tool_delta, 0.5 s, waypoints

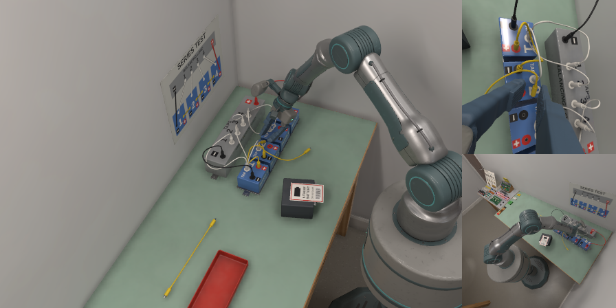R 35 1323 1264, -47 88 -11, -63 -25 74, 26. Camera 1447, -5 75 66, 100 7 0

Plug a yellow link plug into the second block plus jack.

R502505521500489494500
